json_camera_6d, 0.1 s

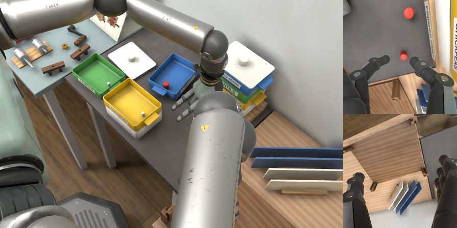R 100 168 759, -2 55 84, -47 -75 47, 126, tips 0 -75 145, 23 74 147, 0 74 147, -23 74 147. L 111 -22 1106, -3 55 83, 94 -27 21, 35, tips 0 27 145, 23 -103 129, 0 -26 147, -23 -103 129. Base. Camera 1028, 2 -55 -84
{"right": {"position": [0.100, 0.168, 0.759], "rotation": [-0.884, 0.380, -0.273, -0.467, -0.746, 0.474], "gripper": 0.126, "thumb": [0.000, -0.075, 0.145], "index": [0.023, 0.074, 0.147], "middle": [0.000, 0.074, 0.147], "ring": [-0.023, 0.074, 0.147]}, "left": {"position": [0.111, -0.022, 1.106], "rotation": [-0.342, -0.789, 0.511, 0.939, -0.271, 0.210], "gripper": 0.035, "thumb": [0.000, 0.027, 0.145], "index": [0.023, -0.103, 0.129], "middle": [0.000, -0.026, 0.147], "ring": [-0.023, -0.103, 0.129]}, "base": [0.000, 0.000, 0.000]}

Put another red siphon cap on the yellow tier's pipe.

{"right": {"position": [0.100, 0.168, 0.759], "rotation": [-0.884, 0.379, -0.274, -0.467, -0.746, 0.474], "gripper": 0.126, "thumb": [0.000, -0.075, 0.145], "index": [0.023, 0.074, 0.147], "middle": [0.000, 0.074, 0.147], "ring": [-0.023, 0.074, 0.147]}, "left": {"position": [0.133, 0.012, 1.112], "rotation": [-0.438, -0.758, 0.483, 0.899, -0.356, 0.256], "gripper": 0.035, "thumb": [0.000, 0.027, 0.145], "index": [0.023, -0.103, 0.129], "middle": [0.000, -0.026, 0.147], "ring": [-0.023, -0.102, 0.129]}, "base": [0.000, 0.000, 0.000]}
